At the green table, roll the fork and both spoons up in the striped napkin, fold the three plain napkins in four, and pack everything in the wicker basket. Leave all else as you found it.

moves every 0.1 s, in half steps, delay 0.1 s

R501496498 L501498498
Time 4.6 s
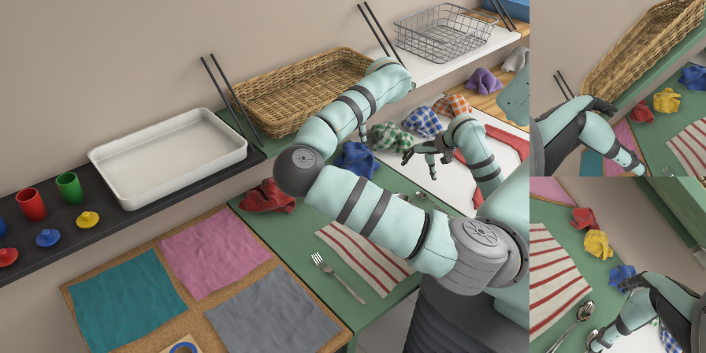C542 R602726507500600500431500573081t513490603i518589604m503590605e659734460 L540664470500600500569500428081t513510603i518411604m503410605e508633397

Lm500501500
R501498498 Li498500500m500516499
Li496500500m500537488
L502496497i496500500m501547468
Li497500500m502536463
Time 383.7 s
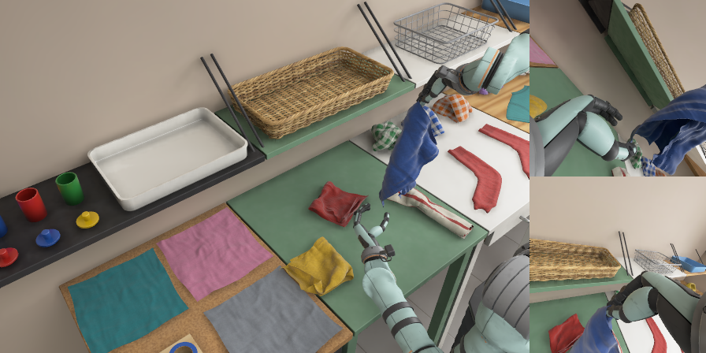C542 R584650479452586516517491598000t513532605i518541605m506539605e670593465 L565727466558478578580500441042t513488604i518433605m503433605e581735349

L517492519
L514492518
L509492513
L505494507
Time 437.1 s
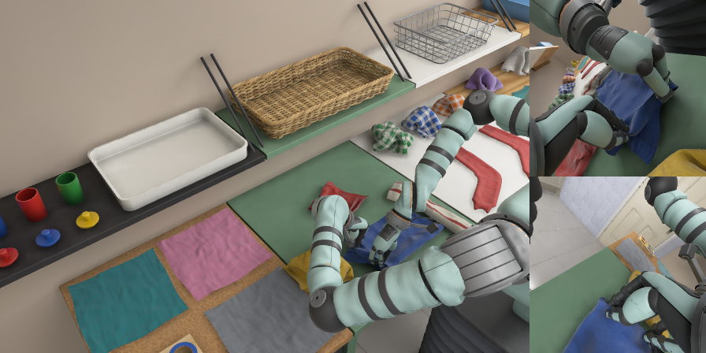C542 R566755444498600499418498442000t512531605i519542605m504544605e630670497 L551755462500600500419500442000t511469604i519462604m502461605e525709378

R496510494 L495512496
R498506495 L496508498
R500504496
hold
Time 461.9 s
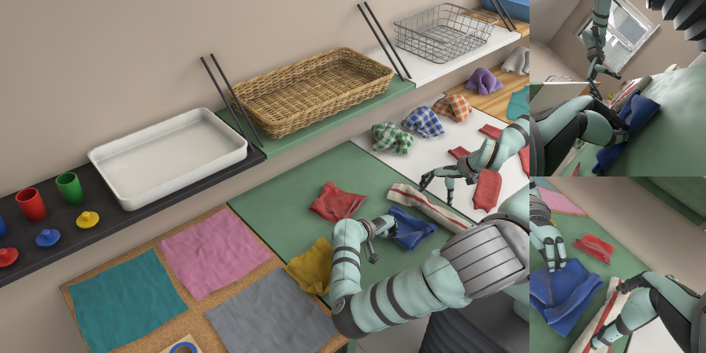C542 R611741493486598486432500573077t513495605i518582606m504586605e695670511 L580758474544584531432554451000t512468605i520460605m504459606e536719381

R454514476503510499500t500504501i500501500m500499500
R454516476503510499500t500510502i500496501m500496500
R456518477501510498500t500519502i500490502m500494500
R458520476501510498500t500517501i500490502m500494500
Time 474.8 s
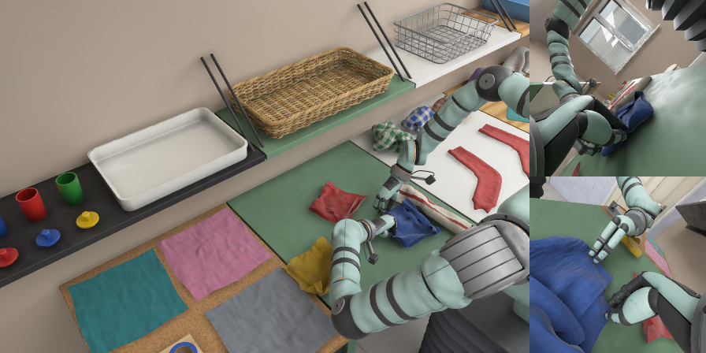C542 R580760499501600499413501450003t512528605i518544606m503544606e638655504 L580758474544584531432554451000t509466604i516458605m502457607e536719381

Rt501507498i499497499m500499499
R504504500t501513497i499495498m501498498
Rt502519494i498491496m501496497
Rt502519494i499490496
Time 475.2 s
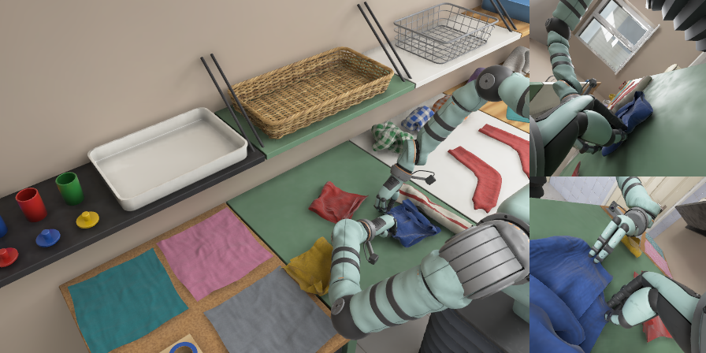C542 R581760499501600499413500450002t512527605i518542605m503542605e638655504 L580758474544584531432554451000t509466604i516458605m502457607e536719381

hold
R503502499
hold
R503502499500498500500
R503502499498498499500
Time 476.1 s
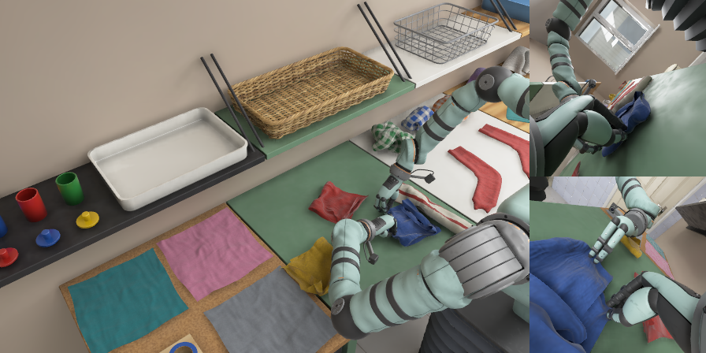C542 R581760499502600497414500449000t511530604i519542605m503542605e638656504 L580758474544584531432554451000t509466604i516458605m502457607e536719381

R500498496495498497500
R500498496495496497500i498490496
R498496495495496497500e493510497
R497496492495498497500t503517494m501494497e496510498
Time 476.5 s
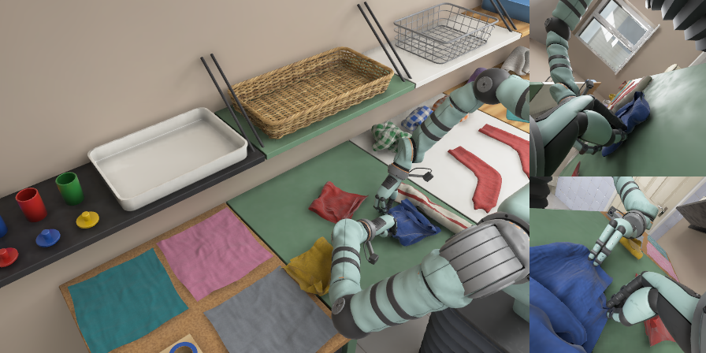C542 R580760499505600492415501447000t511531604i519541605m503542605e636656503 L580758474544584531432554451000t509466604i516458605m502457607e536719381

R497496492494498495500i497491496e495510496
R497496492494498495500
R497496492495498497500m500493497
R497496492495498497500
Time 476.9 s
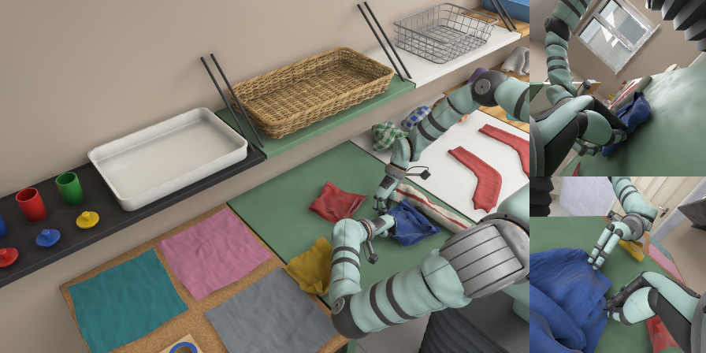C542 R579759497509599488416501445000t511532604i520538604m504542606e635658502 L580758474544584531432554451000t509466604i516458605m502457607e536719381

R496498489e498512499
R495498487t504517494e504512502
R495498487m502493497e500508500
R494498484e499504497
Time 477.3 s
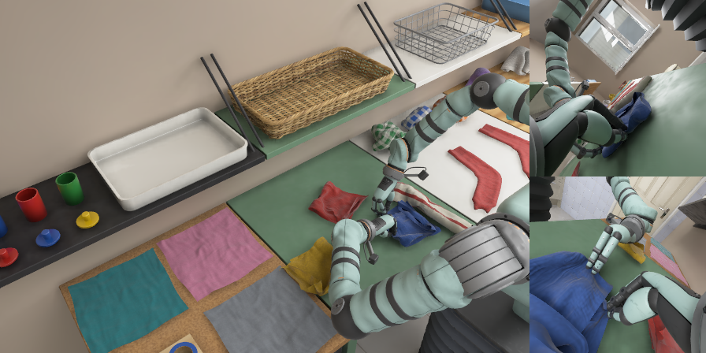C542 R578759495510598486417501445000t510533604i520537604m502542606e635659502 L580758474544584531432554451000t509466604i516458605m502457607e536719381

R494498484e498508499
R495496487m501492496e498506499
R498498490
R499498493
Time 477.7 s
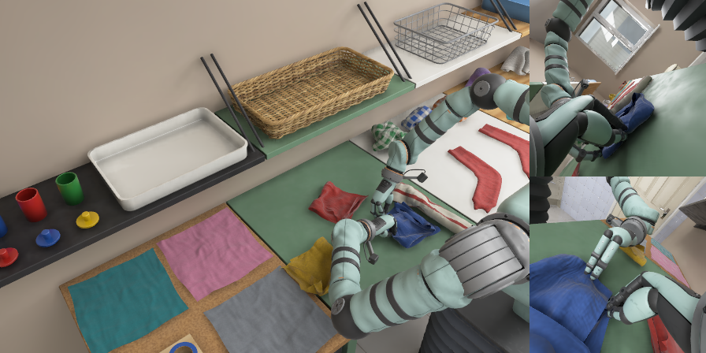C542 R577759492510598486417501445000t510533604i520537604m503542606e635659502 L580758474544584531432554451000t509466605i516458605m502457607e536719381

hold
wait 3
R503498499
R504498500
hold
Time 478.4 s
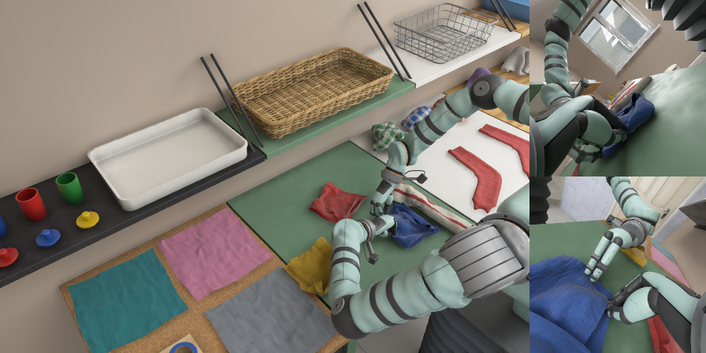C542 R577759491510598486417501445000t510533604i520537604m503542606e635659502 L580758474544584531432554451000t509466605i516458605m502457607e536719381

hold
hold
Rt504513495i497496498m501495497 Lt505485495i501509496m502506496
Rt503503498i499504500m501503498 Lt504497498i501499499m502497498
Rt503493500i500515502m501511500 Lt503508500i501489500m501489499
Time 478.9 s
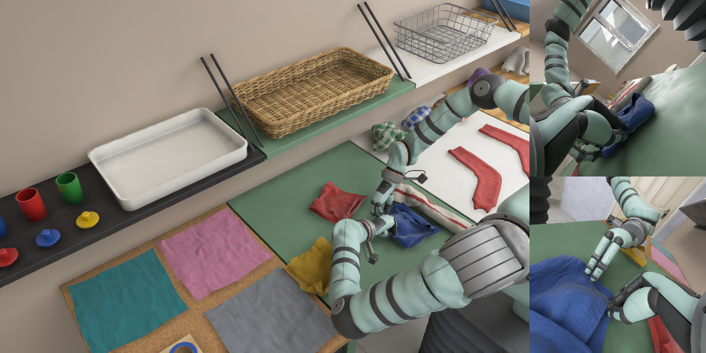C542 R577759491510598486417501445000t510533604i518538604m503542606e635659502 L580758474544584531432554451000t510466605i518458605m502457607e536719381

Rt503490500i500516501m501512499 Lt503512500i500486500m501488498
Rt502489501i499514500m500510500 Lt502513500i500487500
Rt500494501i499506500m500504500 Lt501507500i500494500
Rt500498500 Lt500503500i500499500m500499500
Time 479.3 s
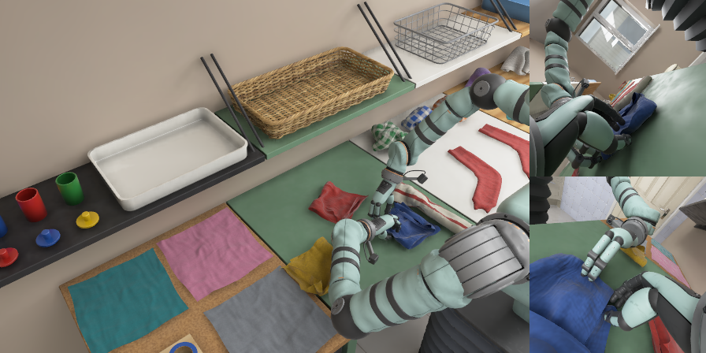C542 R577759491510598486417501445019t513524604i518555605m504555605e635660502 L580758474544584531432554451019t513476604i518443605m504444605e536719381

hold
Rt500501500
Lt500502501
hold
Lt499503501
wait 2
R500496500t500496500i500503500m500504500 L503498499499500502500t499508500i500496500m500496500
R498492504t500495500i500505500m500505500 L501496498496500503500t500515500i500490500m500490500
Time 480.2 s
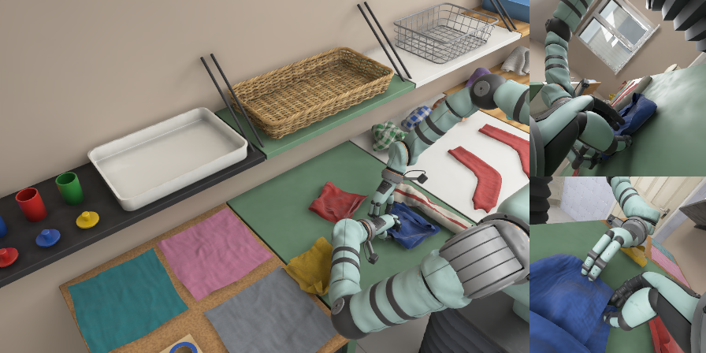C542 R577759492510598486417501445020t513523605i518556605m504556606e635660502 L580758474544584531431553451020t513476604i518444605m504444605e536719381

R497486507i500504500 L501492498494500508500t500519500i500489500m500489500
R497480510 L501490498492502512500t500519500
R500476509e509490504 L501490498491500514500t500517499i500497500
R505474509e514492509 L502490501488500516500t500513499
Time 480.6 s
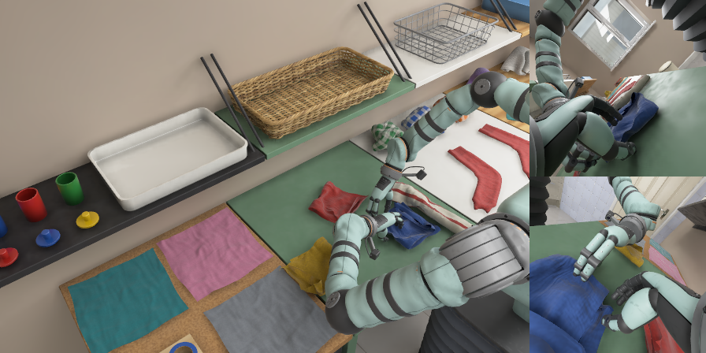C542 R576756493510598486417501445028t513520605i518559605m503560606e635658502 L580757474538588527428547449043t513489604i518433605m503433605e533717382

R512474512 L504488502488500516500
R518474513 L506486501490500517500t500498500
R523474513 L508486502490500517500t500492501
R525474517 L507486503488500516500t500491501
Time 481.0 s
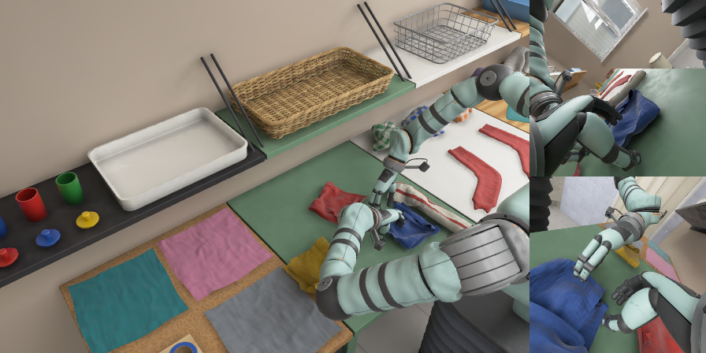C542 R579751496510598486417501445028t513519605i518559605m503560606e638654504 L580755474526595519423532445051t513497604i518433605m503433605e528710386

R529478518 L507488503488500516500t500493501
R532482517 L507492503488500516500
R532484517503498508500 L508494502489502514500t500498500
R532484516504498515500 L506496501491502514500
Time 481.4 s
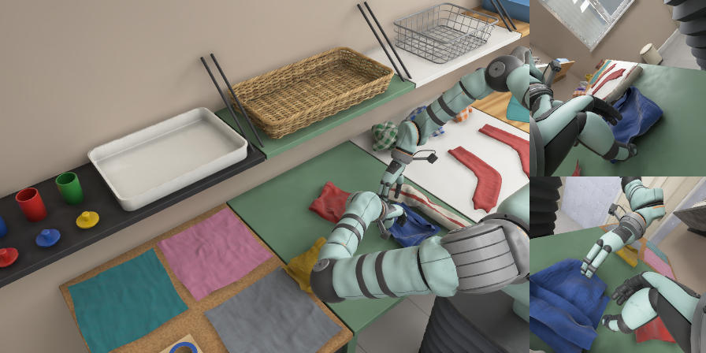C542 R585747501508599487417499444028t513519605i518559605m503560606e646649508 L581754475513599509419516443043t513489605i518433605m503433605e525704395

R535486515505498518500 L506496501491500514500
R538488514505498518500 L506498501491500514500
R536492513505498518500 L504498500492500512500
R532494513504498515500 L503498499493500510500
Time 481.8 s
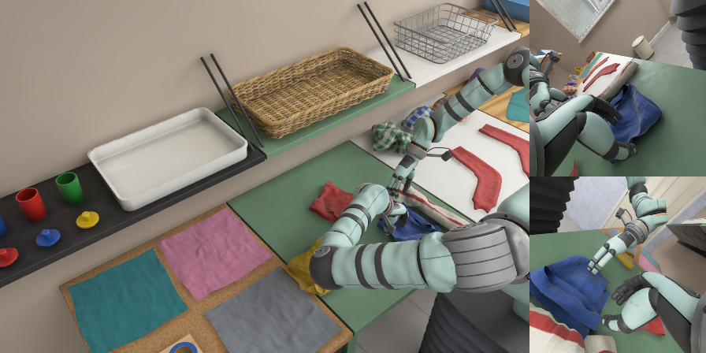C542 R592745504496599490418491443028t513519605i518559605m503560606e656649511 L582754475504600503418505442043t513488605i518433605m503433605e525701399

R523496509502498510500 L502498501495500506500
R513496504502500505500 L503498499496500503500
R506496501501500503500 L501498498499500502500
L499498497
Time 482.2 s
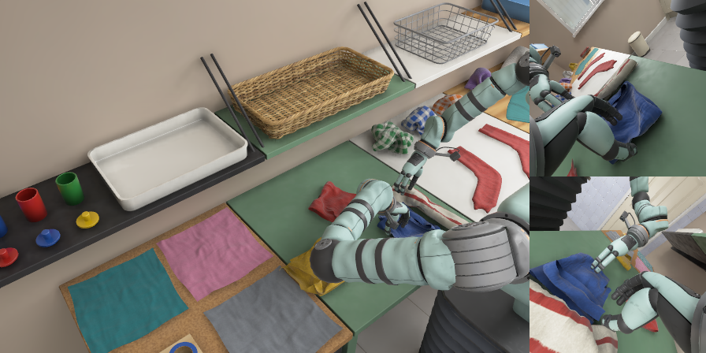C542 R596745506489599492419486443028t513519605i518559605m503560606e665650513 L582754475500600499418500442043t513488605i518433605m503433605e526699402

hold
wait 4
R500496496
hold
hold
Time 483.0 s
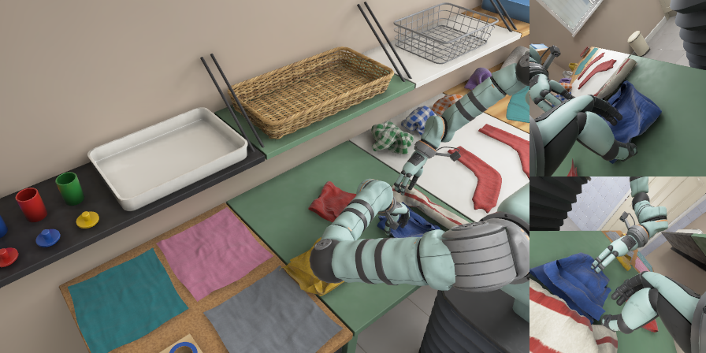C542 R596744506489599492420486442028t513519605i518559605m503560606e666650513 L582754475500600500418500442043t513488605i518433605m503433605e526699402

hold
L503506499t500498500i500501500
L503516499t500493499i500505499m500502500
L503520499t500498500i500502500m500501500
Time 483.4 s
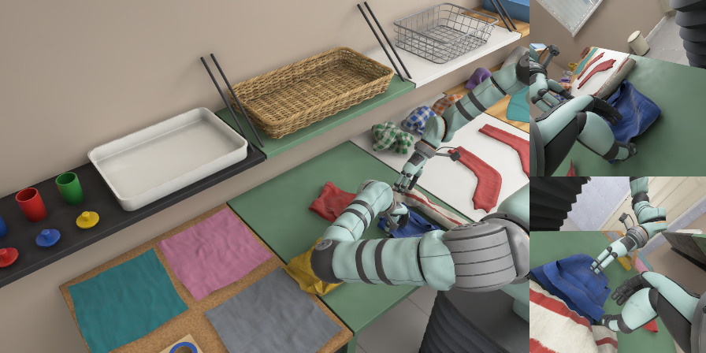C542 R596744506489599492419486442028t513519605i518559605m503560606e666650513 L582756476500600500418500442042t513488604i518434605m503433605e526700402

L504518500t500501500i500500501
L503510499i500498500
Li500499500
L501496498
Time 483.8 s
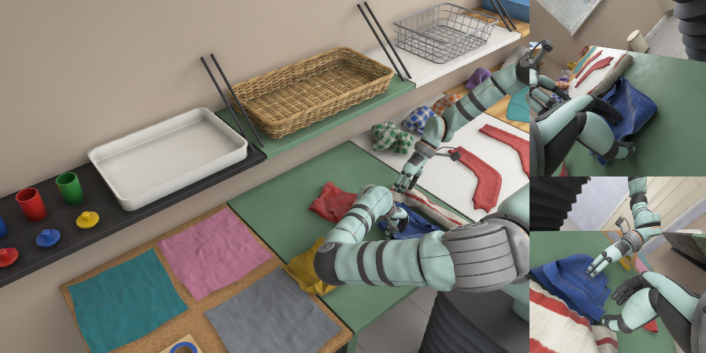C542 R596744506489599492420486442028t513519605i518559605m503560606e666650513 L583759476500600499418500442040t513487604i518434605m504434605e528702402

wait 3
L501498498
L501500498
L501502498
L501502498
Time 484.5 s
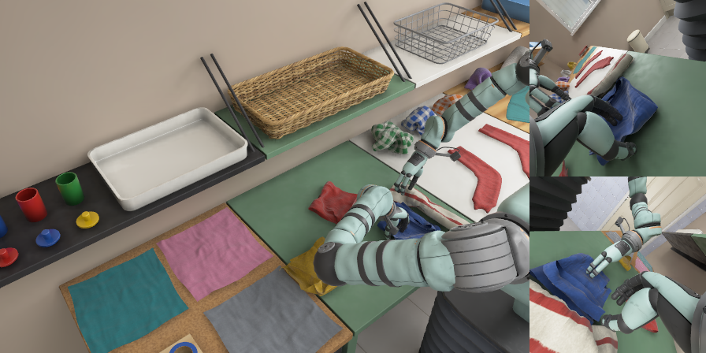C542 R596744506489599492419486442028t513519605i518559605m503560606e666650513 L583760476500600500418500442041t513487604i518434605m504434605e528702402

L499502497
L499504497m500500501
hold
hold
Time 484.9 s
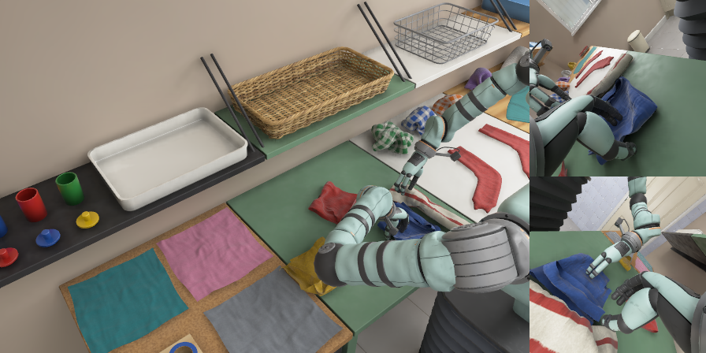C542 R596744506489599492420486442028t513519605i518559605m503560606e666650513 L583760476500600500418500442040t513487604i518434605m504434605e528702402

L499502497
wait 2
L501502498t500495500i500505500m500505500
hold
L503502499t500495500i500505500m500505500
L503502499t500496500i500505500m500505500
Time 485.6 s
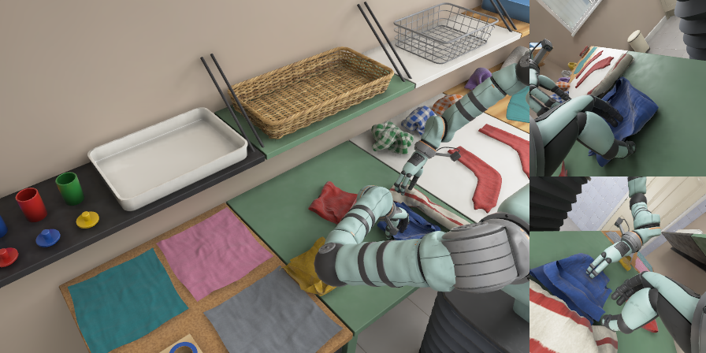C542 R596744506489599492420486442028t513519605i518559605m503560606e666651513 L583760476500600500418500442033t513484604i518438605m504438605e528702402

L503502499t500496500i500505500m500505500
L503502499t500496500i500505500m500505500
L503504499t500496500i500505500m500505500
L503502499t500496500i500505500m500505500
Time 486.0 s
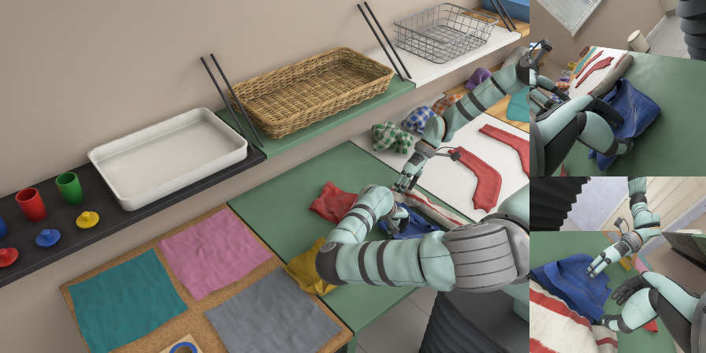C542 R596744506489599492420486442028t513519605i518559605m503560606e666650513 L584760477500600500418500442025t513480604i518442605m504443605e529703402

L501502498t500496500i500505500m500505500
L501504498t500496500i500505500m500505500
L503504499t500496500i500506500m500505500
Lt499495500i500506500m500505500
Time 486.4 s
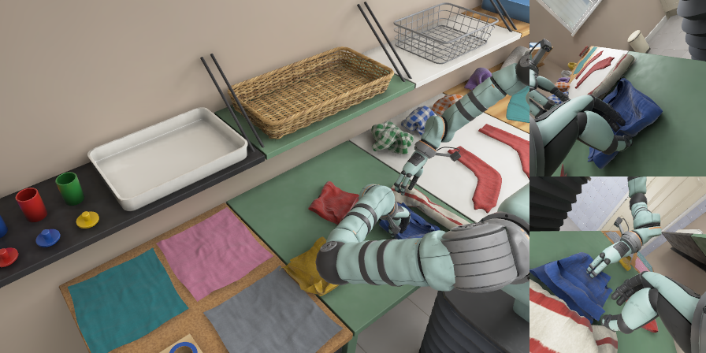C542 R596744506489599492420486442028t513519605i518559605m503560606e666650513 L585760477500600500418500442015t513475605i518447606m504449605e529703403

L501504498t499495500i500506500m500505500
L500504500t500495500i500502500m500505500
L500504500t500494500m500505500
L503504499t500493499i500500499m500505500
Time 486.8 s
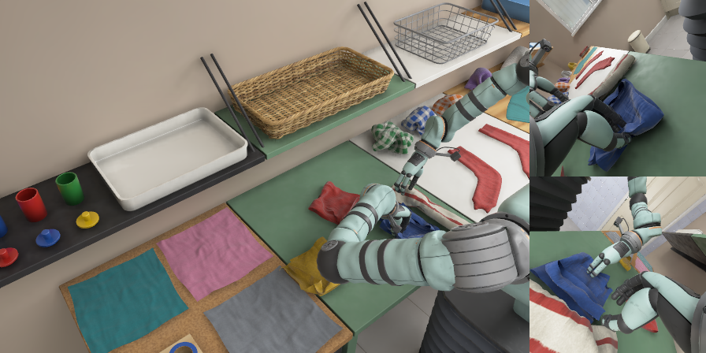C542 R596744506489599492420486442028t513519605i518559605m503560606e666651513 L585760478500600500418500442008t512473605i518451606m504454605e530703404

Lt500497499m500506500
L501502498t501492498i500504499m500502499
Lt501485495i499509498m500503498
Lt502479492i499512496m500504496
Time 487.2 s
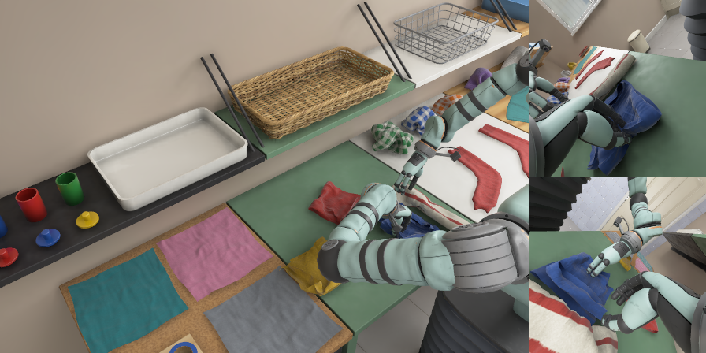C542 R596744506489599492420486442028t513519605i518559605m503560606e666651513 L585760478500600500418500442005t513472606i518452605m503458606e530703404

hold
hold
Lm501504498
L501498498
R502494501500504500500 L499494497
